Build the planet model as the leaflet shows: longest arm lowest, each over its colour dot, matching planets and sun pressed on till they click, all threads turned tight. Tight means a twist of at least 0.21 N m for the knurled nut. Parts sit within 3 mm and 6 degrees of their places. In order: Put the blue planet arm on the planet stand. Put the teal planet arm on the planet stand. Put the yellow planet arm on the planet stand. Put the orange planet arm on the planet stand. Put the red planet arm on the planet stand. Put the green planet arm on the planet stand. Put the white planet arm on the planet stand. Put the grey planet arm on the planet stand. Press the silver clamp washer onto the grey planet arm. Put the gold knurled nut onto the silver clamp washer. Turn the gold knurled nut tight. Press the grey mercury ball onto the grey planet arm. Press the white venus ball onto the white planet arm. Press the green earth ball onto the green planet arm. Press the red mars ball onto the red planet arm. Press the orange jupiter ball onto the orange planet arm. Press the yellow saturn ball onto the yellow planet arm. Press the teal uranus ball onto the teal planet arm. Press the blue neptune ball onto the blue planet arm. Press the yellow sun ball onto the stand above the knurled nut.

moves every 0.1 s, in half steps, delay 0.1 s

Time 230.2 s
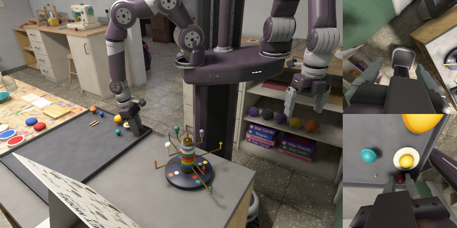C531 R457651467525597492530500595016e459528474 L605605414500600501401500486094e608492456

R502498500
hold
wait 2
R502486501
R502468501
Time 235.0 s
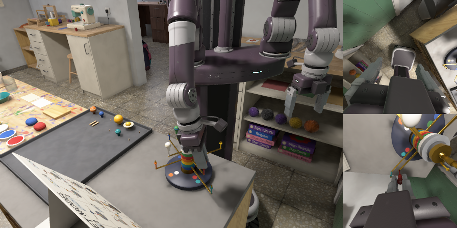C531 R520624379525597492530500595016e511514425 L605605414500600501401500486094e608492456

R500516502
R500518502
R501518504
hold
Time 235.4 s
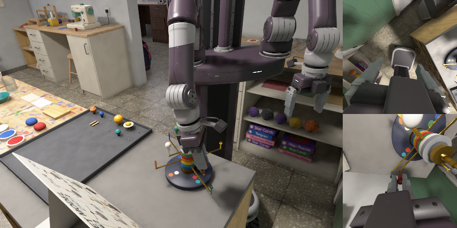C531 R519625379525596492530500595016e510515425 L606605414500600501401500486094e608492456

R501516504
R501508504
R501500504
R501498504
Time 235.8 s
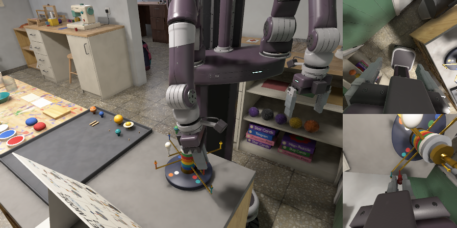C531 R519625379525597492530500595016e511514425 L606605414500600501401500486094e608492456

R501496504
hold
hold
R500496502500500500512
hold
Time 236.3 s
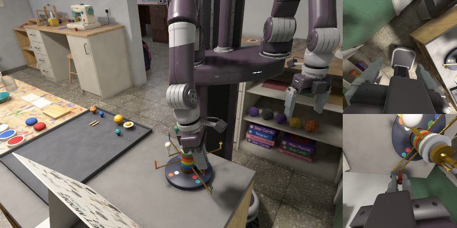C531 R519625379525597492530500595016e511514425 L605605413500600501401500486094e608492456

hold
hold
hold
hold
R501484504500500500520
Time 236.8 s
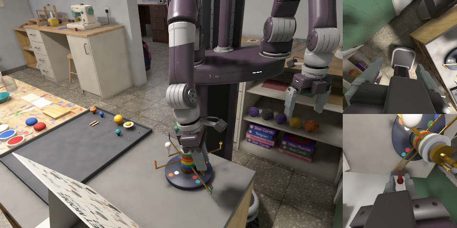C531 R519624379525597492530500595028e511514425 L605605414500600501401500486094e608492456

R499466506500498500500
R489436515500494502500
R472416531500490502500
R448414557501482504500
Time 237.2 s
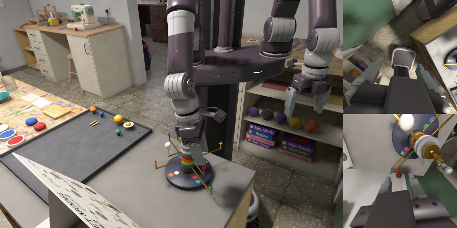C531 R517613382524597493526501596048e510505431 L605605413500600501401500486094e608492456

R426430581501474504500
R413456596503470505500e468464567 Le499500496
R409480603503468505500
R405494606503466505500
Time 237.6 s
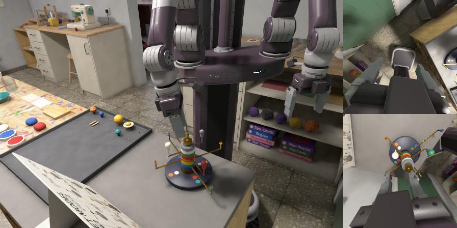C531 R500603401522597497507501600048e503496445 L605605414500600501401500486094e608492456

R405498606504466507500
R404498607502464508500
R404498607502464508500
R404500607502466508500
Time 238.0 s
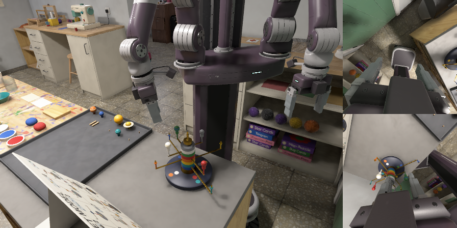C531 R480603422518598502482502598048e496493456 L605605414500600501401500486094e608492456

R405500606502466508500
R405500606502466508500
R404500607500466508500
R404500607500466508500
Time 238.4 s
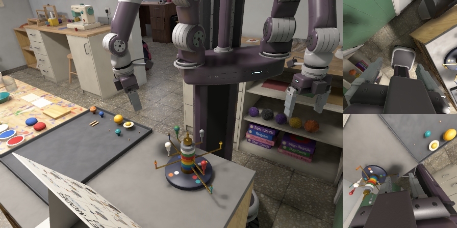C531 R460603443514599504459502591048e488493465 L605605414500600501401500486094e608492455

R404498607500466508500
R403498605500466508500
R405500604500466508500
R405500604499466506500
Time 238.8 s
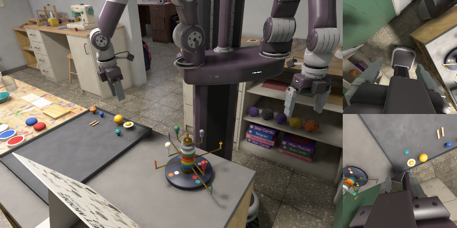C531 R440603464508600505438501578048e479495474 L605605414500600501401500486094e608492455

R405502604499466506500
R407514604499466506500
R407532604497466507500
R414554598497468507500
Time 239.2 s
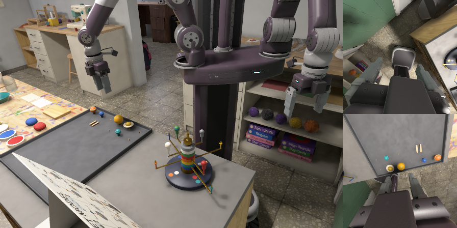C531 R420606484505600504421502561048e467501483 L605605414500600501401500486094e608492455

R418574591497470507500
R425586583499472506500
R426592581499474504500
R430592578497474505500
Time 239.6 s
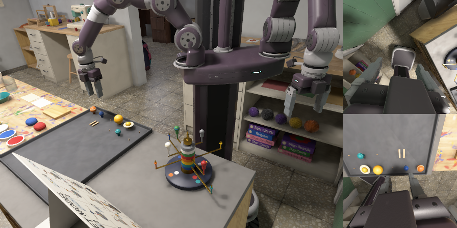C531 R404623502503600502410502544048e453519493 L605605414500600501401500486094e608492456

R433588575497476505500
R450568559499480506500
R468546538499488506500
R484522520499494504500
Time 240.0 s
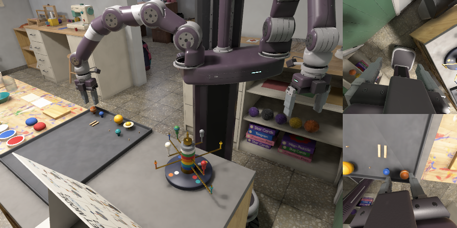C531 R392637514501600500405501531048e445537501 L605604414500600501401500486094e609492456

hold
hold
hold
R501514504
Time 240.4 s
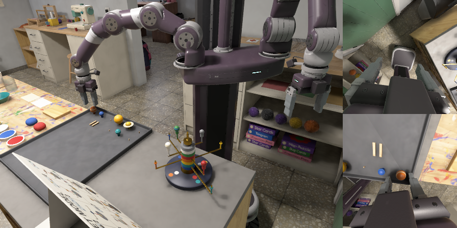C531 R392638515500600499405500530048e445539502 L605605414500600501401500486094e609492456

R499530506
R501542506
R501540506
R503532503
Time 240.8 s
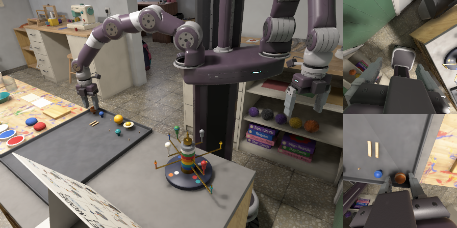C531 R391646516500600499405501530048e444546503 L605604414500600501401500486094e608492456

R502520501
hold
R502502500
hold
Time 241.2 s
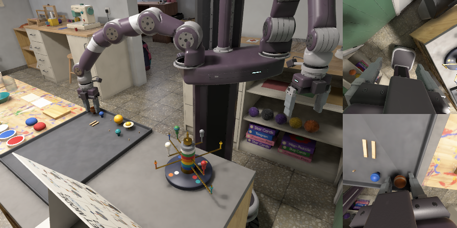C531 R391649516500600499405500530048e444548503 L605604414500600501401500486094e608492456

R502498500
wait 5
R502498500502500500460
R502498500502500500460
R502498500500500500460
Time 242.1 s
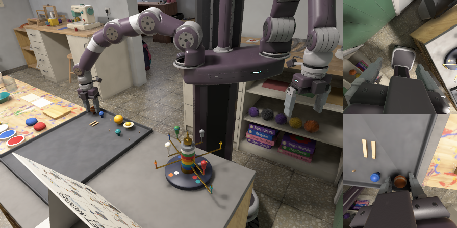C531 R392649516500600500405500530032e443548503 L605604414500600501401500486094e608492456

R502496500498500500490
R502496500500500502490
R502498500500500502490
R502498500500500500500
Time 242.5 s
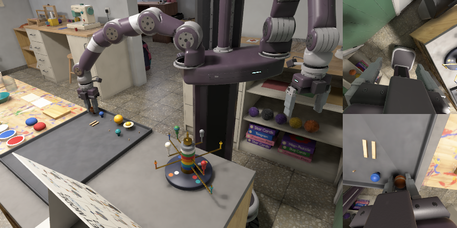C531 R392649516500600500405500530031e444548503 L605604414500600501401500486094e608492456

hold
hold
hold
hold
R502484500
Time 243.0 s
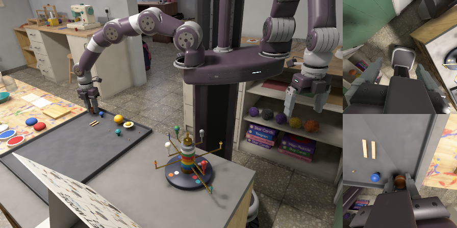C531 R391649516500600500405500530031e444548503 L605604414500600501401500486094e608492456

R504466499
R505436495
R513412485
R528396461
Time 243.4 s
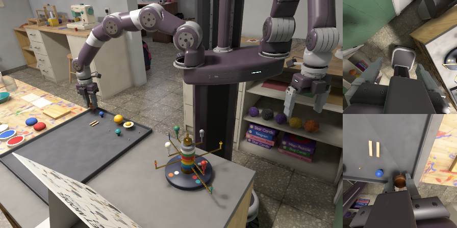C531 R392637515499600500405499530031e446537502 L605604414500600501401500486094e608492456

R547398436
R562418412
R573444399
R580472391
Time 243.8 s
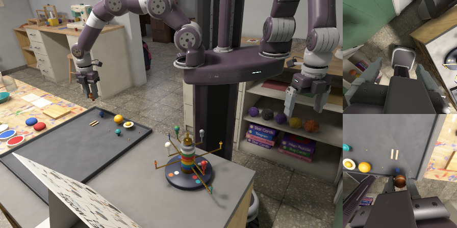C531 R404621498499600501405498530031e455516492 L605605414500600501401500486094e608492456

R583488386
R583496386
R581498389
R583498388
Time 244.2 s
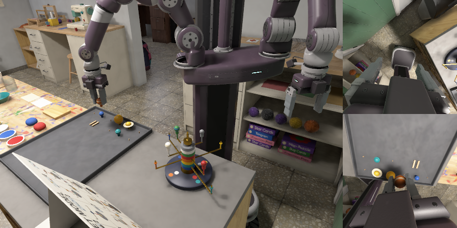C531 R421620475499600501405499530031e463508479 L605605414500600501401500486094e608492456

R583498386
R583498386
R583498386
R583498388
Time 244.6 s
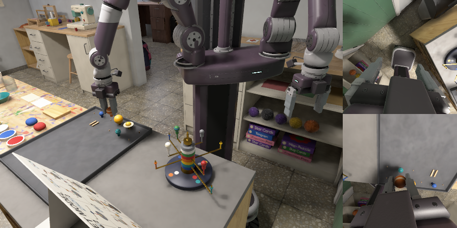C531 R437620452499600501405499530031e472504466 L605605414500600501401500486094e608492456

R581498389
R583500388
R583500388
R583498388
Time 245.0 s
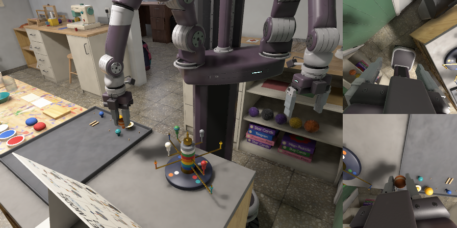C531 R454620429499600501405499530031e482504452 L605605414500600501401500486094e608492456

R583498390
R583498390
R583498388
R578500396
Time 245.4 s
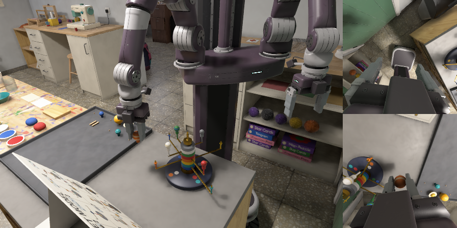C531 R470620406499600501405499530031e492506440 L605605414500600501401500486094e608492456

R571500406
R552498431
R535498457
R518498481
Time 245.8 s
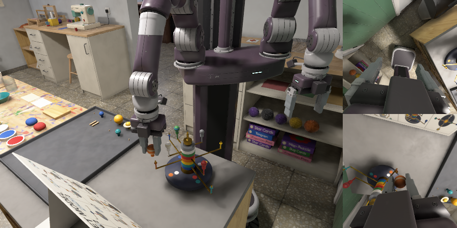C531 R481620391499600500405499530031e498510432 L605605413500600501401500486094e608492456

R507498494
hold
hold
hold
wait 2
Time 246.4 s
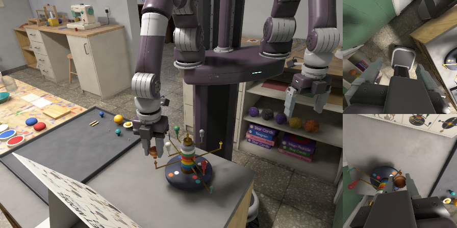C531 R482620390500600500405500530031e498510431 L605605414500600501401500486094e608492456

R499498504
hold
hold
hold
R503502503
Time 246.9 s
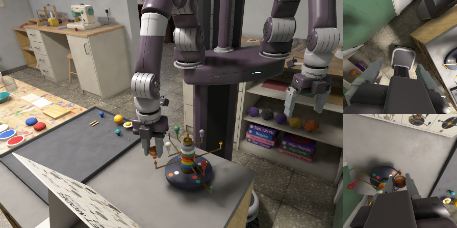C531 R482620390500600500405500530031e498510432 L605605414500600501401500486094e608492456

R503508503
R503514503
R502516501
R500514502
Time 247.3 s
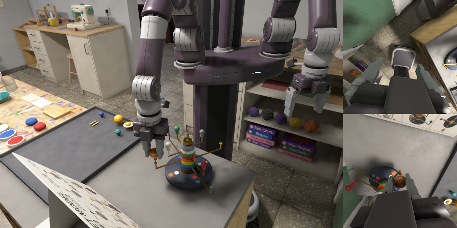C531 R482623390500600500405500530031e498512430 L605605414500600501401500486094e608492456

R500508502500500500500
hold
hold
hold
R502504501
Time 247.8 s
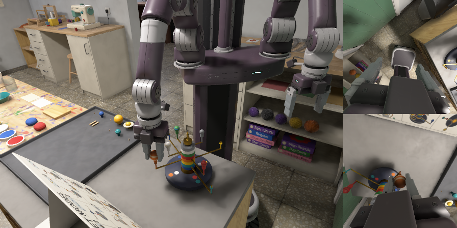C531 R482624390500600500405500530031e498513430 L605605414500600501401500486094e608492456

R503510503
R501514504
R501514504
R501516504
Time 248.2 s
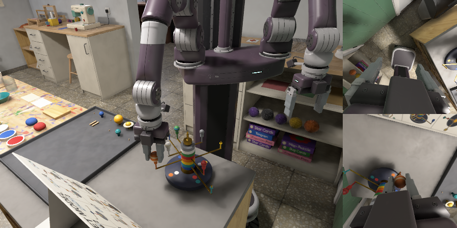C531 R482626390500600500405500530031e497514429 L606605414500600501401500486094e608492456

hold
R503514503
hold
R503506503
R503498503
R503494503
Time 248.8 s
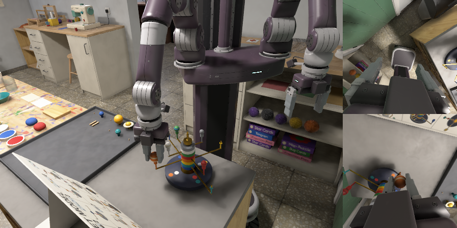C531 R482626390500600500405500530031e497514429 L605605414500600501401500486094e608492455

hold
R503494503
hold
R503494503
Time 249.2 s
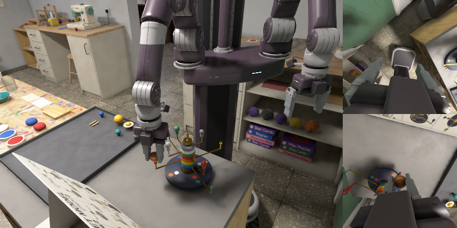C531 R482626390500600500405500530031e497514429 L605605413500600501401500486094e608492456

hold
R502498501
hold
hold
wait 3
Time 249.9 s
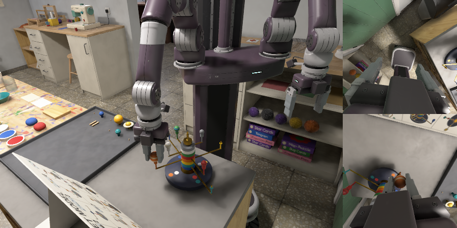C531 R482626390500600500405500530031e497514429 L605605414500600501401500486094e608492456

hold
hold
R502498501500500500512
hold
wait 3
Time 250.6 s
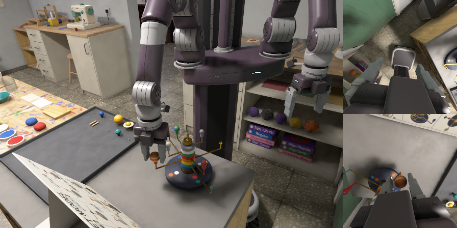C531 R482626390500600500405500530043e497514429 L605605414500600501401500486094e608492456

hold
R501482504500500500518
R501462506
R498438511
R492424520
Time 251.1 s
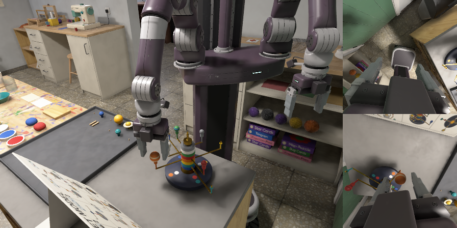C531 R482619391500600500405500530061e498509432 L605605413500600501401500486094e608492456

R480432546500498500500
R469454577500496500500
R456476605502494500500
R450490620502492500500
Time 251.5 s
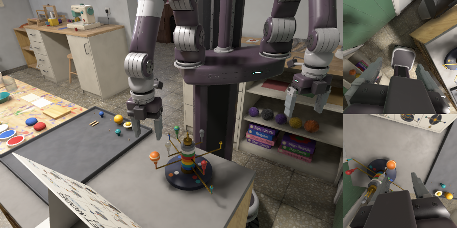C531 R476609405500600499404500527061e497499445 L605605414500600501401500486094e608492456

R446496630502492501500
R446498632502492501500
R446502632502492501500
R446508632502494501500
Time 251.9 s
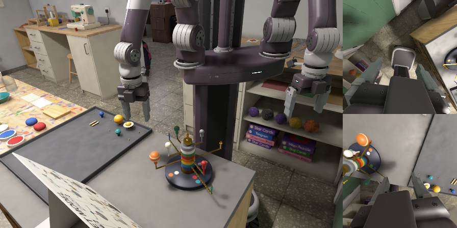C531 R464609431500600499402501521061e491494459 L605605414500600501401500486094e608492455

R448528629502494501500
R451550624502494501500
R453572618504494501500
R455586609504494501500
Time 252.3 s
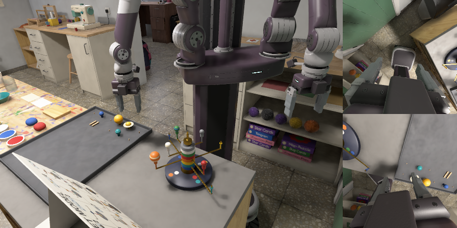C531 R454618456501600499401501517061e480499468 L605605414500600501401500486094e608492455

R458592602502494501500
R463586597503494503500
R473566578503496503500
R484544553
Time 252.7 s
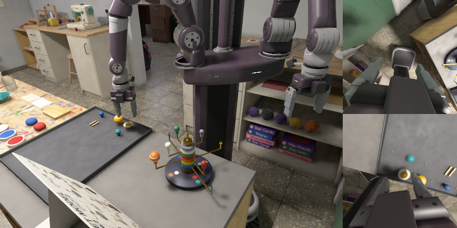C531 R445636474501600499401501513061e465512477 L605605414500600501401500486094e608492456

R492522527
hold
R501500504
hold
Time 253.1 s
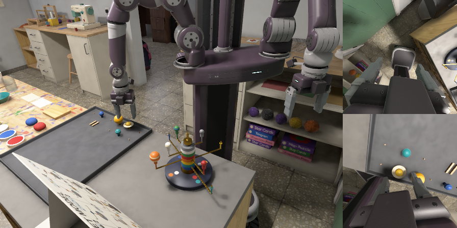C531 R444639478500600500401500513061e463515479 L605605414500600501401500486094e608492456

R502502501
R501514498
R503528495500498500500
R504540493
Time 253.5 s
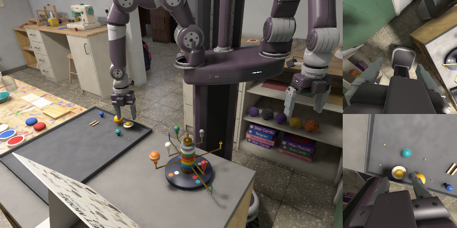C531 R444642477500600500401500513061e462518478 L605605414500600501401500486094e608492456

R505542495
R504534499
R502520500
R502508500
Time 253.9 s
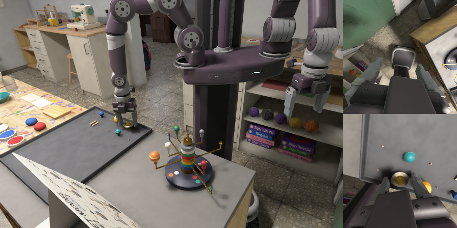C531 R444649476500600500401500512061e459524477 L605605414500600501401500486094e608492456

hold
hold
R502498501500500500460
R502498501500500500460
R500498502500500500460
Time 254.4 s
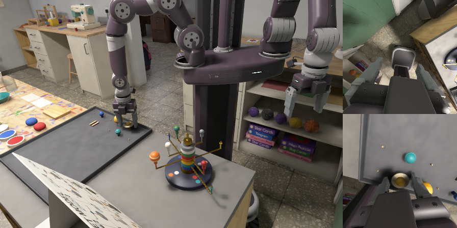C531 R445650476500600500401500512045e459525477 L605605414500600501401500486094e608492456

R500498502498500500490
R502498501498500500490
R502498501500500500490
hold
